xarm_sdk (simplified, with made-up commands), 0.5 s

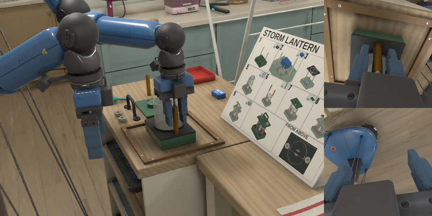R 312 -334 160, 1 0 -100, 0 -100 0, 94. L 502 -110 80, 0 0 -100, -97 -25 0, 30. Base. Camera 404 -1068 539, 6 91 -40, 99 -10 -8
right.set_servo_cartesian([312.2, -334.0, 160.2, 179.7, -0.6, 0.1])
right.set_gripper_position(850)
left.set_servo_cartesian([502.5, -109.9, 80.5, 180.0, 0.1, -75.4])
left.set_gripper_position(272)
base.move(0.0, 0.0, 0.0)

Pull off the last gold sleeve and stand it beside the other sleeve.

right.set_servo_cartesian([311.9, -333.9, 160.3, 179.7, -0.6, 0.1])
left.set_servo_cartesian([502.8, -110.2, 78.4, 180.1, -0.1, -75.4])
left.set_gripper_position(0)
base.move(0.0, -0.1, 0.0)
